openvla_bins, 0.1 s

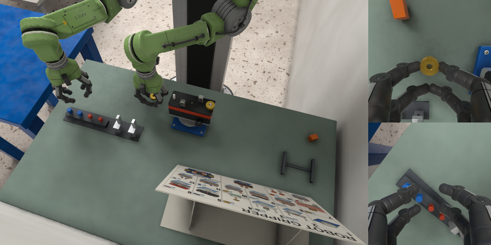R -358 -99 859, 0 48 88, 88 -42 22, 29, tips 19 -23 146, 18 22 146, -18 22 147, -18 -23 147. L -114 -80 910, 0 49 87, 95 27 -15, 22, tips 18 19 146, 18 -20 146, -18 -6 141, -18 6 141. Base. Camera 1603, -1 -48 -88

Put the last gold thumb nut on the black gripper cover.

116 133 130 128 128 128 59 128 128 128 128 128 128 128 128 128 128 128 128 131 120 109 128 134 138 15 128 128 128 128 128 128 128 128 128 128 128 128 128 128 128
